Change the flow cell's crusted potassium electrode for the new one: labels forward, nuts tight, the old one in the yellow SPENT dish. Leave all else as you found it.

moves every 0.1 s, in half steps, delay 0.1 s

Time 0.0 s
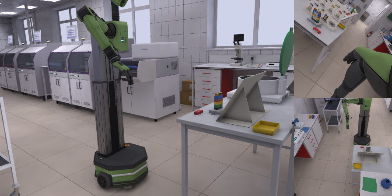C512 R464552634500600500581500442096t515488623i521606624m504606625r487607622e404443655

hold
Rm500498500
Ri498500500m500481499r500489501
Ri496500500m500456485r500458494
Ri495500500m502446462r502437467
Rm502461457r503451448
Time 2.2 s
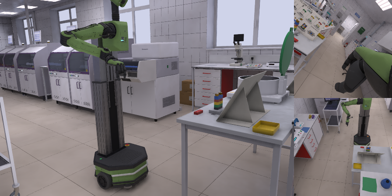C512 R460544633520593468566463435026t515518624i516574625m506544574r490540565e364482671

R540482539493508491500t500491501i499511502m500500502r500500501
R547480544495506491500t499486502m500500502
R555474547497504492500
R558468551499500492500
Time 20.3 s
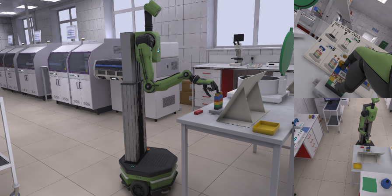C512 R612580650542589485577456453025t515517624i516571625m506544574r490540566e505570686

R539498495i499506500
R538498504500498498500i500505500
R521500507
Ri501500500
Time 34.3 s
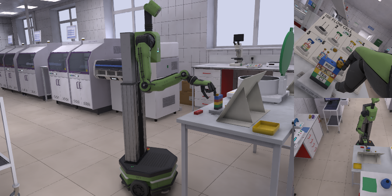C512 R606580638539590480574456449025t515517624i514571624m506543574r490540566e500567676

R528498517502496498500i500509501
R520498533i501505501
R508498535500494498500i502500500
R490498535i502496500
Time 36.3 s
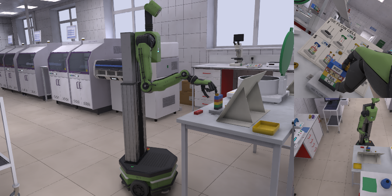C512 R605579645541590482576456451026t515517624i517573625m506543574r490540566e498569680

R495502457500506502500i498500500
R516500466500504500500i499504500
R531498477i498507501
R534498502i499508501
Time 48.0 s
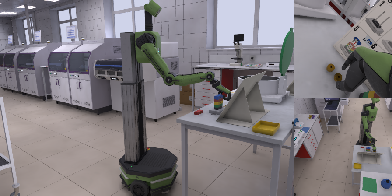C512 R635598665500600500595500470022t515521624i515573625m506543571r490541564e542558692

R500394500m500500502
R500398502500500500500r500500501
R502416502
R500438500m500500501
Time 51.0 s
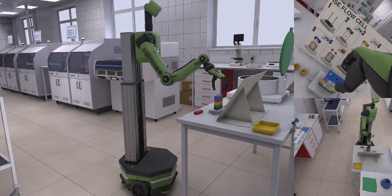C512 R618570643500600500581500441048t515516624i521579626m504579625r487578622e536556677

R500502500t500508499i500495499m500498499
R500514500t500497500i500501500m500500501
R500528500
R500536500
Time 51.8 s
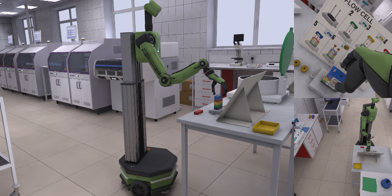C512 R618579643500600500581500442046t515517624i521577625m504577626r487578622e534558678

R502508500i500489500m500488500r500487500
R500504500t500509500i500495500m500495500r500494500
Rt500497500i500496500m500497500r500497500
R500504500t501508498i500495499m500498499r500497500
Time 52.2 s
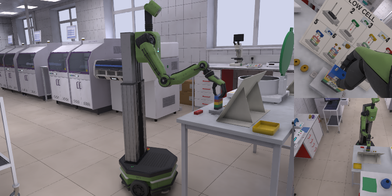C512 R618581643501600500581499441026t515526624i521567625m504566625r487565622e533559679

Rt501519494i500490497m500495498
Rt502527490i500487495m500494497
Rt502526491r501494498
R500500500t501518495i499489497m500494499r501495498
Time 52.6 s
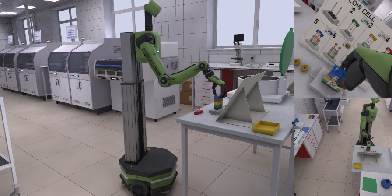C512 R618581643501600500581499441023t516527623i521565625m504565624r487564622e533559679

R500494500i499489497
R500484500m501495499r500496499
R500470500r500497499
R500458502
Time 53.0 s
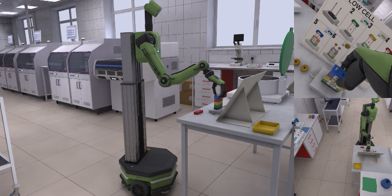C512 R618580643501600500581499441023t516527624i521565625m504564625r487563622e533559678

R500454500500500502500
R500456500
R500472500
hold
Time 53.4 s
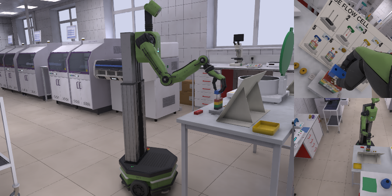C512 R618571643500600500581500441023t516527624i521565625m504564625r487563622e536556677

hold
hold
R482500484500510500500
R462500465500520498500
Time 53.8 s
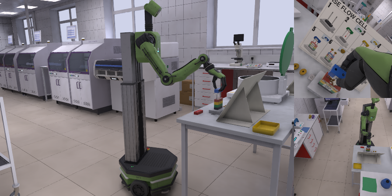C512 R618570643500600500581500441023t516527624i521565625m504564625r487563622e536556677

R448500449500530498500
R441500441502534500500t499518495i500490498
R437500440502536500500
R439500440500536500500
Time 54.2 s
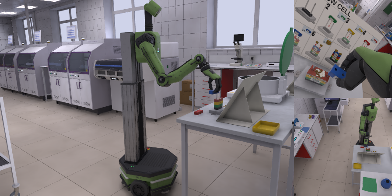C512 R607570632500600500565500424023t516527624i521565625m504564625r487563622e529557670

R442510445502536500500
R449522452502534500500
R460546463
R475568475496502502500
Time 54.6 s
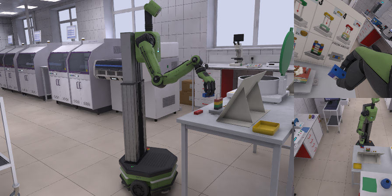C512 R596573621501600501545501411023t515527624i521565625m504564625r487563622e520556663

R488584486496492502500
R497588494498490500500
R500586500500490500500t500521493i499489496m500495498r501496499
R500580500500490500500t500523493i499488496m500494498
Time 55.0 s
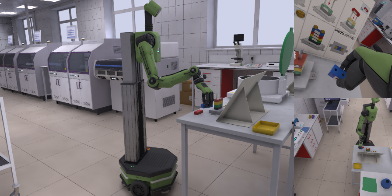C512 R594593618500600500550500413023t515527624i521565625m504564625r487563622e513560665

R500562500500492500500t501524492i499487496
R502540500500494500500t501526491i500486495m500493497r500495498
R500524502
R500516502500498498500t500517495i500491497m500495498r500497499
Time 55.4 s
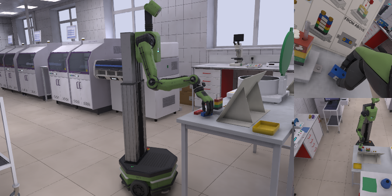C512 R594603618500600500554500416022t515527624i521565625m504564625r487563622e512561667

R500510500t500506499i499497500m500499500r500499500
R500504500t500499500i499501500m500501500r500501500
Rt500498500i500502500m500503500r501503500
Rt500497500i500503500m500504500r501504500
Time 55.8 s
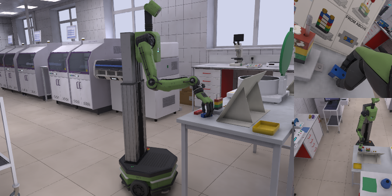C512 R594605618501600500554499416026t516525624i520566625m504565625r487564622e511561667

Rt500496500i500504500m500505501r500505500
R500500500t500496500i500506500m500507501r500509500
Rm500505500r500507500
R500496500
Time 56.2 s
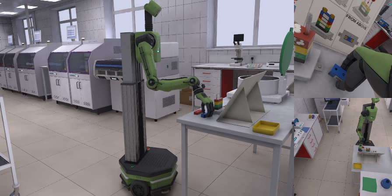C512 R594605618501600500554500416037t515521624i520573625m504573625r488573622e511562667

R500476500500502500500t500496500i500505500m500505500r500505500
R500448500500506500500
R500418500500510500500
R500398500500512500500t500498500
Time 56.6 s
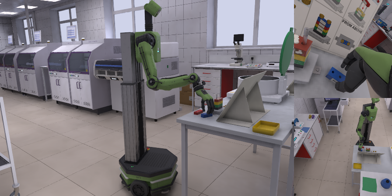C512 R594595618501600500551499414045t515517624i520577625m504577625r488578622e512560665

R507390505502512500500
R514394514504510500500
R527418527502494500500
R541450541498476502500
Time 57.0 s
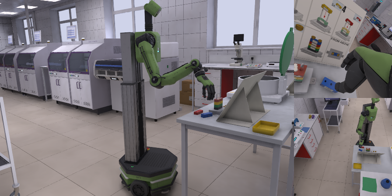C512 R597574621501600501547500412046t515516624i520578625m504578625r488578622e520556663

R554474553498466502500
R561488560500464500500
R565496564500462500500
R565498564500462500500
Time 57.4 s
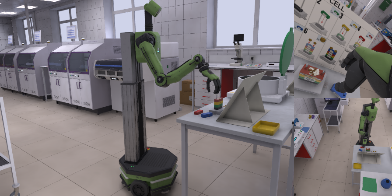C512 R608570633500600500568500427046t515516624i520578625m504578625r488578622e529557670

R558498557500468500500
R547498548500474500500
R529498530498484500500
hold
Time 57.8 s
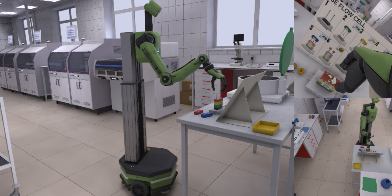C512 R618570642500600499580500441046t515516624i520578625m504578625r488578622e535556676

R502500502
hold
R500502502
R500520502500500500500
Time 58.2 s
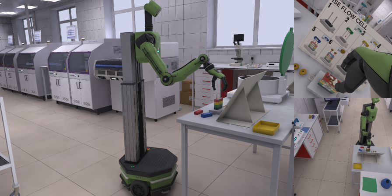C512 R618570643500600499581500442046t515516624i520578625m504578625r488578622e536556677

R500540502
R500554500502502498500
R500556498
R500550500
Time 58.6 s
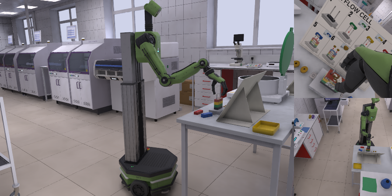C512 R618579643501600500581500441047t515516624i520578625m504578625r488578622e534558678

R500538500t500503500i501497500m500496500r500496500
R500524500t500512500i501488500m500488500r500488500
R500512500i500488500m500488500r500487500
R500504500500500500500t500510500i500493500m500494500r500494500
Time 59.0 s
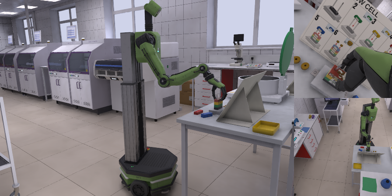C512 R618586643501600501581500441032t515523624i521570626m504570626r488570622e532560679

R500504500t500499500i500495500m500496500r500496500
Rt500507498i500495499m500498499r500496500
Rt501518495i499489497m501495498
Rt503528490i499486495m501494497
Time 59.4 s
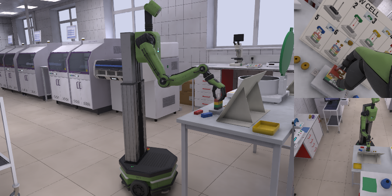C512 R618586643501600501581500441024t515526624i521565626m504565625r488564622e531560679

Rr500494498
R500500500t503527490i499484494m500492497
R502494500t501520494i500487496m500493498r500495498
R502486500t501518495i500488497m500494499
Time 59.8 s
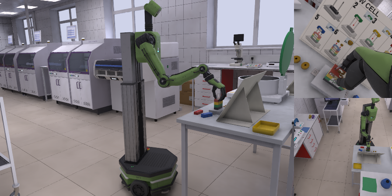C512 R618586643501600501581500441022t516528624i521566625m504565625r487563622e531560679

R500472502t501521493i500487496
R500460502
R500452502t500515496i499491497m500496498r500497499
R500450500t500516495i499490497
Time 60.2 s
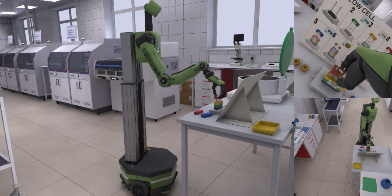C512 R618579643501600500581500441023t515527624i521565625m504565625r487563622e533558678

R500450500500500502500t501518495i499489497m501495498
R500456500t501515496i500491498m501496499r501497499
R500472500t501517496i500490498
R500488500500500500500t500517495i500490497
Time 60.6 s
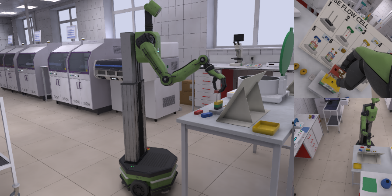C512 R618571643500600500581500441023t516527624i521565626m504565625r487563622e536556677

hold
Rt500515496
R498500502
R481494506495498493500
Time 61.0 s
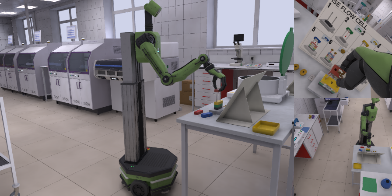C512 R618570643500600500581500441023t516527624i521565625m504565625r488563622e537556677

R460486511489498487500
R442478517484496480500
R431474522483496476500t500517495
R424474525481496474500t500518495
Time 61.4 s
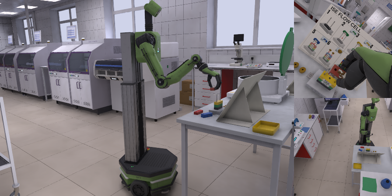C512 R608566646514599490581483444023t516527624i521565625m504564625r488563622e522563678

R426474526481494474500t500520494i499488497m500495499
R427474524483494474500t501522493i499487496m500494498
R427474522485492474500
R437476521486492478500t500521493i500488496m500495498
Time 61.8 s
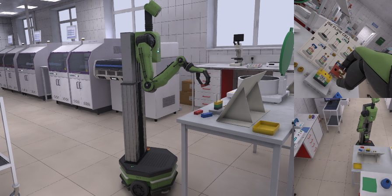C512 R593560650534592478577460451023t516527624i521565625m504564625r488563622e496567676

R450482516492492483500t500520494
R473490511495494491500t500517495i500490497m500496499
Rt500515496i500491498
R502500502500500500500t499514496i500492498m500497499
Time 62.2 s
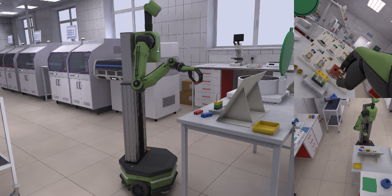C512 R586557652542588476576452457023t515527624i521565625m504564625r488563622e484565671

R502502500r500498499
Rt499513497
hold
B500500495
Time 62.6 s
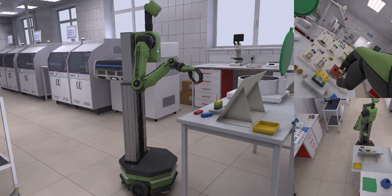C512 R586557652542588476576452456024t515526624i521565626m504564625r488563622e484565672

B499500487
B497500476
B496500466
R496498500 B495500457
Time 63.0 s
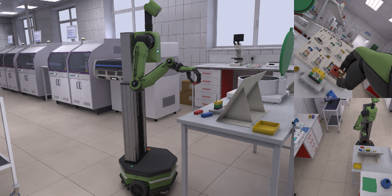C512 R581557648540588474574452453024t515526624i521565626m504564625r488563622e480565672

B494500449
R498500500 B493500441
B492500434
B491501428
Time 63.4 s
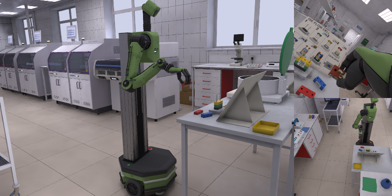C512 R560557636536588468565452442024t515526624i521565626m504564625r488563622e466564675

B491501424
B490501420
R500498500 B490501419
B490501417
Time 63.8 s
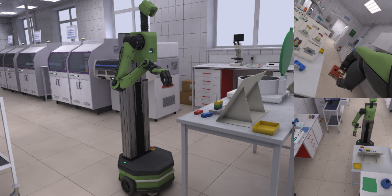C512 R528557626528588461550452428024t515526624i521565626m504564625r488563622e446564685

B491501418
R500500500 B491501420
B491501423
Rt501514496i499493498r500499500 B491501427
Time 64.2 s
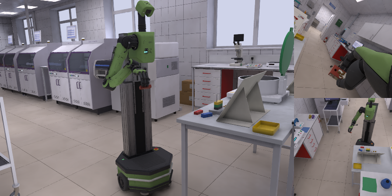C512 R493557623518588455532452418024t515526624i521565626m504564625r488563622e427564700

B492501433
B493500440
Rt501514496i500491497r500497499 B494500447
R502500498t501516496i500490497 B494500455
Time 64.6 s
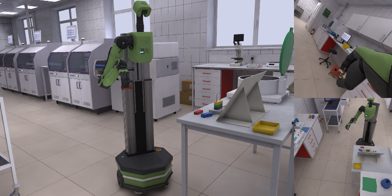C512 R465557627509588453515452414023t515527624i521565626m503565625r488564622e414564716

B495500464
R502498500t501518495m501496498 B497500474
B499500484
R504500496t501517495m500496499 B500500493
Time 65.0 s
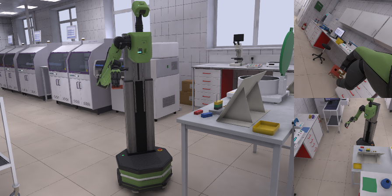C512 R451557631504588452507452413023t515527624i521565625m504565625r487563622e409564725

Rt501518495i500490497 B505500493
B513500485
B523500473
R498502496 B532499462
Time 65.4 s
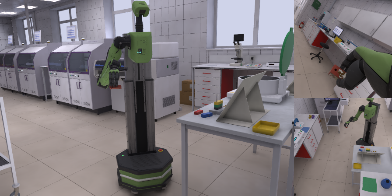C512 R447557628502588452503452413023t515527624i521565625m503565625r487563622e409565724

B540498451
B547498443
R498500500 B553497437
B559496430
